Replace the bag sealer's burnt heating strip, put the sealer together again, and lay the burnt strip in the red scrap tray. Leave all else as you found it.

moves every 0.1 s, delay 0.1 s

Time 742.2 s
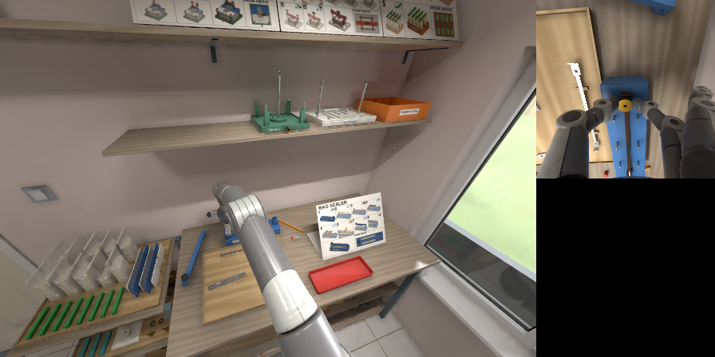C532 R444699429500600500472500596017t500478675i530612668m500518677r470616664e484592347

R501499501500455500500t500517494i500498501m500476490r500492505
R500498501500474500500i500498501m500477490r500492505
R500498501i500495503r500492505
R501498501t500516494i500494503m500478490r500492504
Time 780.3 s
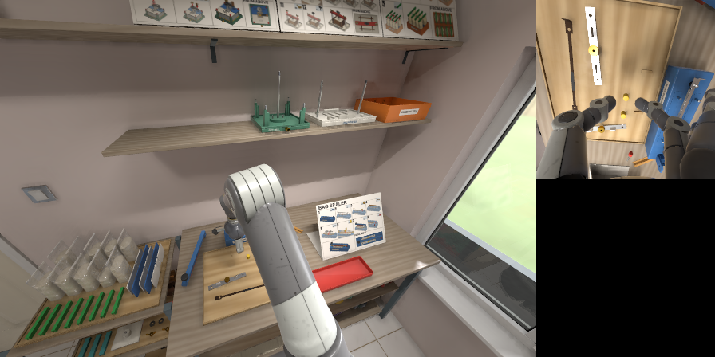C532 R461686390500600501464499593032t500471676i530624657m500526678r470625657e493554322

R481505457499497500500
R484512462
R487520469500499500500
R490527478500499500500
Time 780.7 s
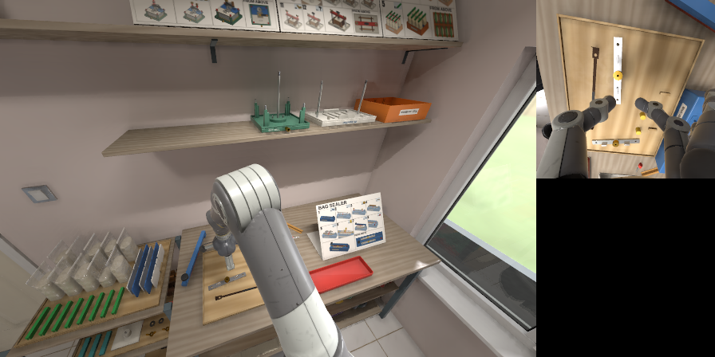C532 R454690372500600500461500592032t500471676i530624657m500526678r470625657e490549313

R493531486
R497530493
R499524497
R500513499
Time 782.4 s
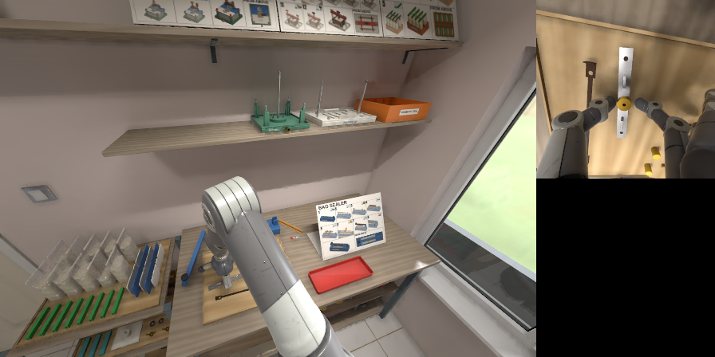C532 R450713367500600499460501592031t500471676i530624657m500526678r470625657e480561322

Rt500505500m500495500
Rm500495500
Rt500505500m500495500
Rt500505500m500496500
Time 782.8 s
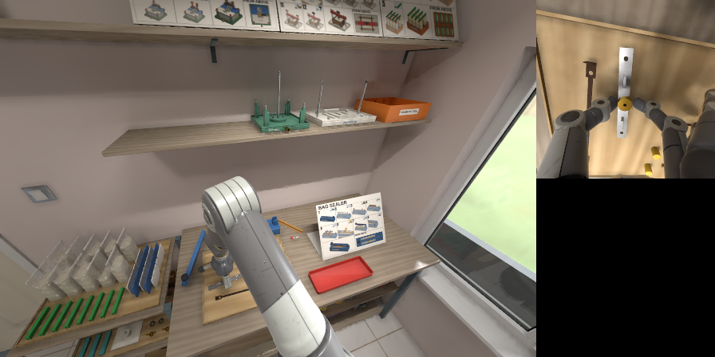C532 R450713367500600499460501592023t500476676i530624657m500522678r470625657e480561322

Rt500504499i500499501m500494498r500499501
Rt500510496i500494505m500483493r500495504
Rt500516493i500493506m500474488r500493506
Rt500515494i500492506m500476490r500493506
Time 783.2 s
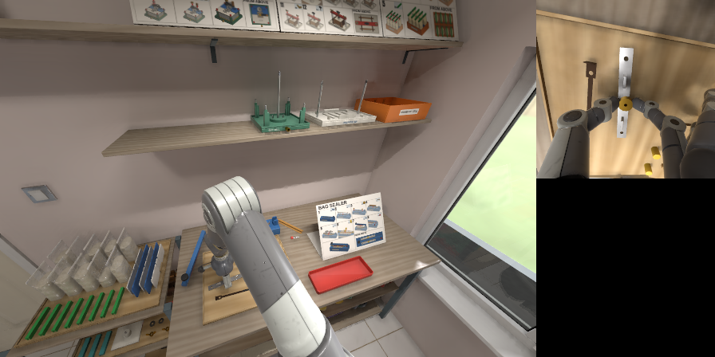C532 R450713367500600499460501592018t500478676i530623658m500520678r470623658e480561322

Rt500515494i500492506m500475489r500492506
Rt500516494i500492506m500474489r500492506
Ri500492505r500492506
R500499500i500492505r500492505
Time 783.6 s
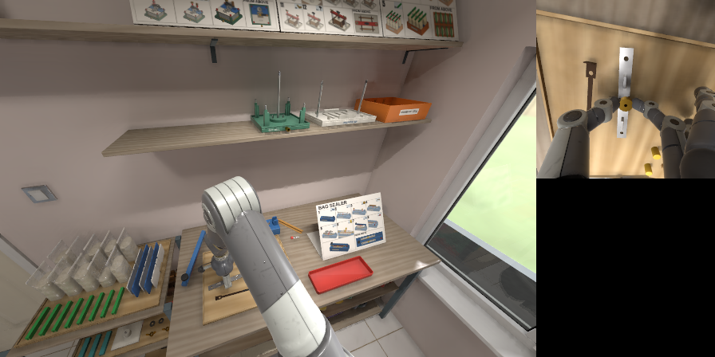C532 R450713367500600499460501592017t500479675i530613666m500519677r470614666e480561322

R500494500i500492505r500493505
R500489500i500492505
R501486500t500515494i500492505r500496502
R501485500i500494503r500502499
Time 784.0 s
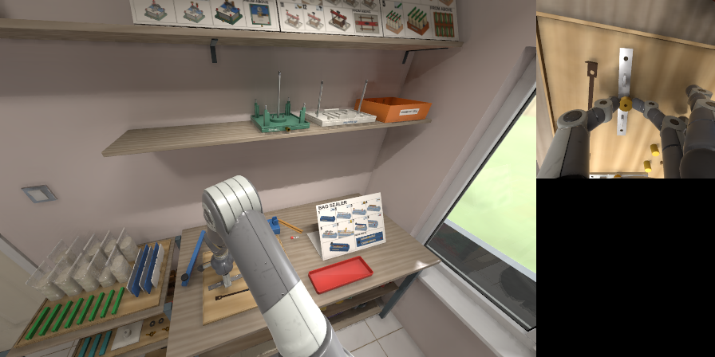C532 R450710367500600499460501592017t500479675i530603672m500519677r470606671e481560320

R500490500
Rr500499500
Ri500498501r500499500
hold
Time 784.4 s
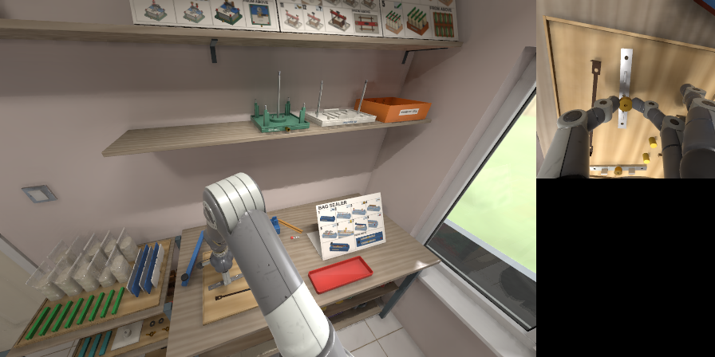C532 R450706367500600499460500592017t500479675i530597675m500519677r470606671e483557319

R500497500i500498501r500496502
R500483502
R500469505500499500500r500494503
R499462513501497500500
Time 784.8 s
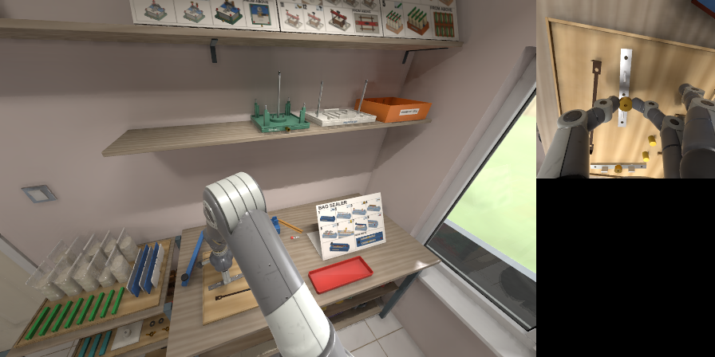C532 R450703367500600499460501592017t500479675i530595676m500519677r470602673e484555317

R498463524500494500500i500499500r500497501
R497473536500492500500m500475489r500496501
R495484546500490500500
R494493551500488500500
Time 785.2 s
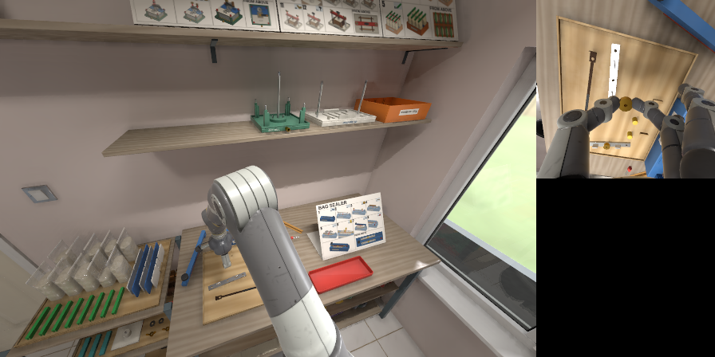C532 R449688377500600500453499588017t500479675i530594677m500519677r470597675e489552316

R494499553501488500500
R495501553501488501500
R495500552501488501500
R495500552501488501500
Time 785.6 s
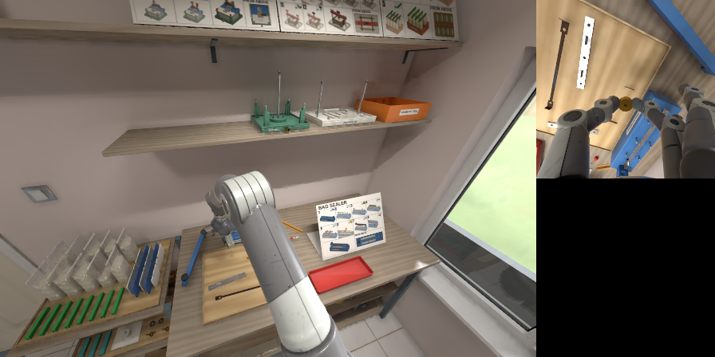C532 R447686401500600500437499578017t500479675i530594676m500519677r470595676e488562329

R495501551501488501500
R496507545501489501500
R496514536502492501500
R497520521502496501500
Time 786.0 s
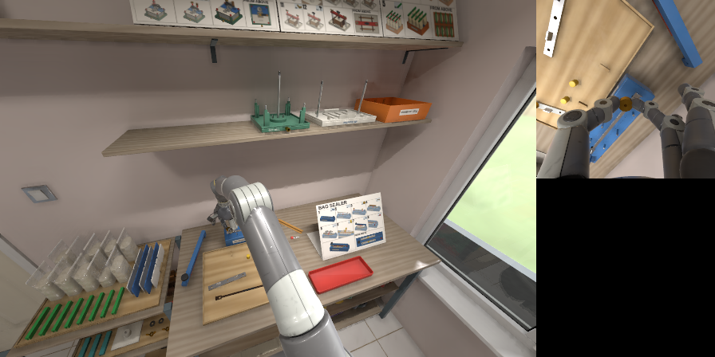C532 R445687423499600500424499565017t500479675i530594676m500519677r470595676e488579342

R499521508
R500513501
hold
hold
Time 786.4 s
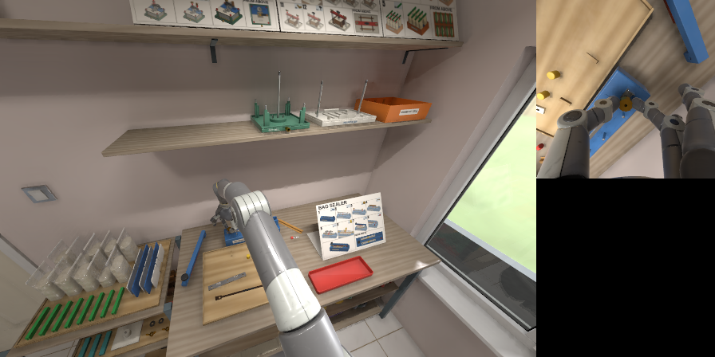C532 R444695428498600501421498562017t500479675i530594676m500519677r470595676e487588346

hold
R500500500500499500500
R500501500
R499503500501500499500
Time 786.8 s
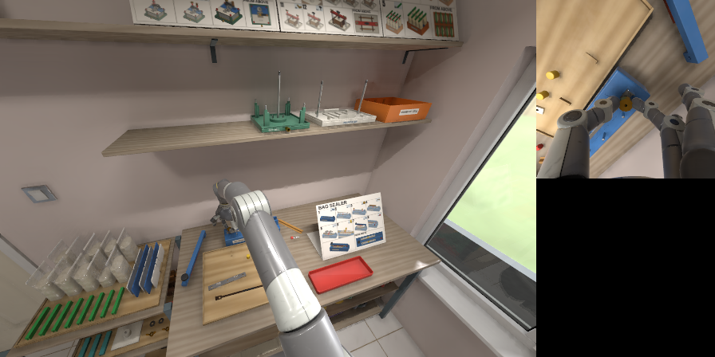C532 R444695428498600501421497561017t500479675i530594676m500519677r470595676e487588346

R499505500502500499500
R500506499
R501505500
R501505500
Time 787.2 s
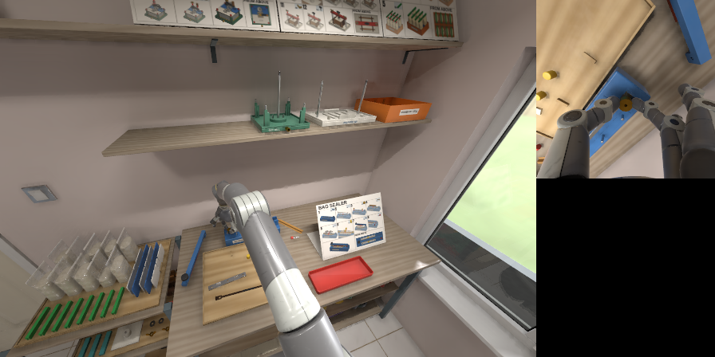C532 R444697428499600503421497561017t500479675i530594676m500519677r470595676e487588346

R500505500
hold
hold
hold
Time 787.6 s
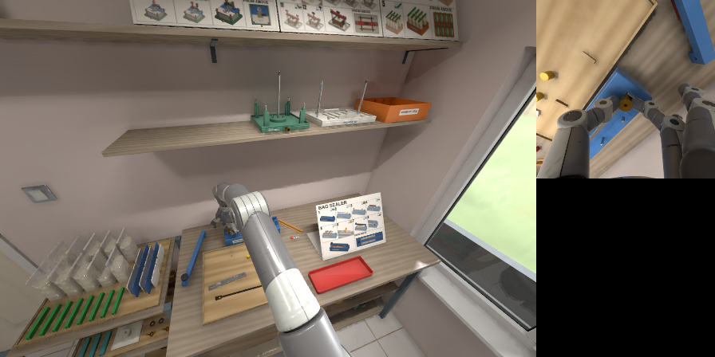C532 R444699428499600503421497561017t500479675i530594676m500519677r470595676e486589347

hold
R499500500500523500500m500476490r500499501
R499500500500545500500t500514495m500478491
R499500500500551500500t500513495m500479492
R500500500500552500500t500512496m500481493
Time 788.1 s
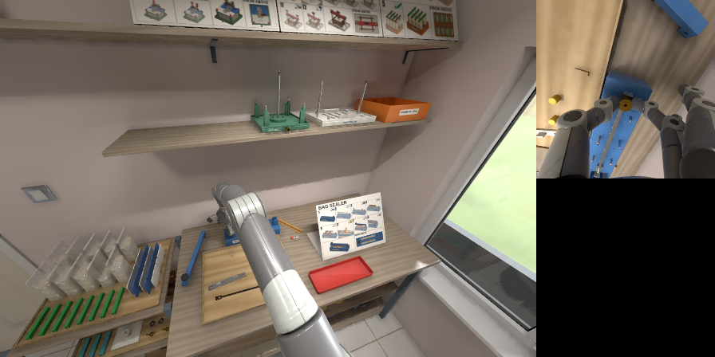C532 R444699428500600503455497589017t500479675i530594676m500519677r470595676e484589345

R500500500500552500500t500511496
R500500500500550500500t500509497m500485495
R500500499500532500500t500503499m500494498
Rt500499500m500501500
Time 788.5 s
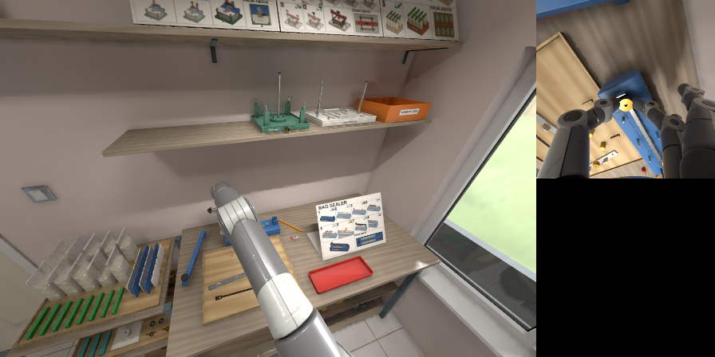C532 R444699428503600502531497595018t500479675i530594676m500520678r470594676e478592343

R500500500499501501500t500498500m500501500
R501499502498497502500t500496500m500502500
R501500502498479502500m500501499
R500500501499459501500
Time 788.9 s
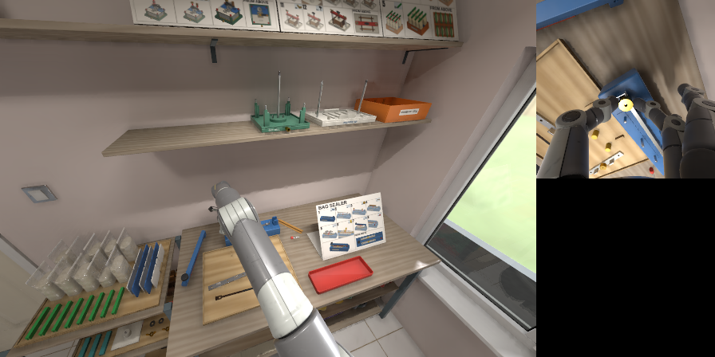C532 R444699429501600500526500597023t500476675i530594676m500522678r470594676e478593344

R500499500500450500500i500502499m500501500r500502499
R500499500500448500500i500511494m500501500r500511494
R501500500500449500500
R501500500500450500500i500523486m500499500r500523486
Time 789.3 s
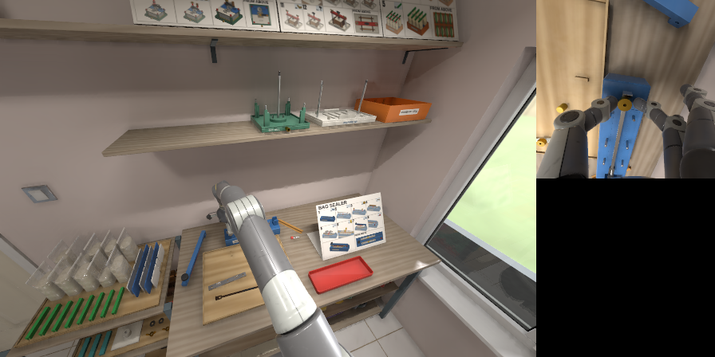C532 R444699429500600500443500582026t500474675i530602672m500524678r470602672e484592347

R500500500500465500500i500522485m500498500r500522485
Rt500506498i500513491m500490497r500513491
R500500500500515500500t500512496i500498501m500481493r500498501
R500500500500539500500t500518493i500492506m500474488r500492506e489501495
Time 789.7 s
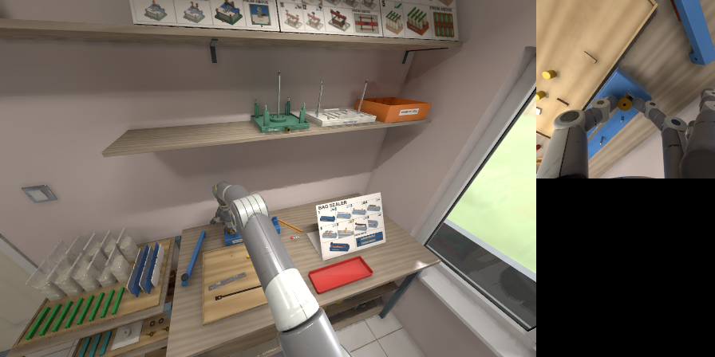C532 R444699429500600500427500569020t500476675i530620661m500519677r470620661e485592347

R500499500500550500500i500492506m500476489r500492506
R500499500500552500500t500517494i500492505m500476490r500492505
R500499500500551500500i500492505r500492505
R500499500500551500500i500492505r500492505
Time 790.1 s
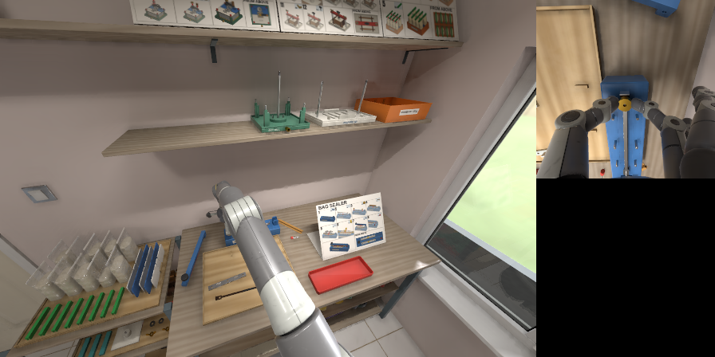C532 R444699429500600500488500599018t500477674i530610668m500518676r470610668e481592345

R500499500500539500500t500508498i500499501m500488496r500499501
R500499500500517500500t500499500i500505497m500499500r500505497
R500500500500490500500t500498500m500501500
R500500499500465500500
